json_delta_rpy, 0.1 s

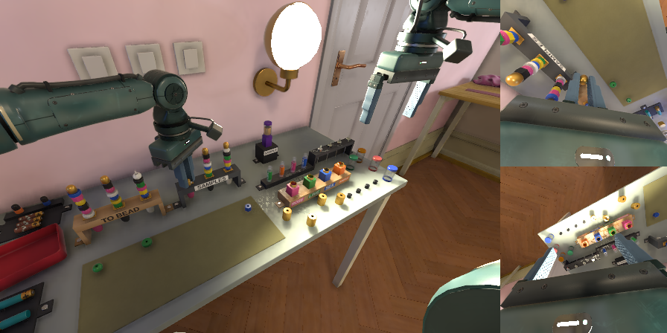R 439 -445 1031, 0 0 -100, 0 100 0, 110. L 521 5 891, 1 -1 -100, -78 62 -1, 15. Base. Camera 113 -26 1208, 77 -24 -59, -30 -96 0

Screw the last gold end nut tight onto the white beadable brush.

{"left": {"position": {"x": 4.5, "y": 10.2, "z": 8.8}, "rotation": {"roll": 0.1, "pitch": 0.4, "yaw": 4.0}, "grip": 0.00}}
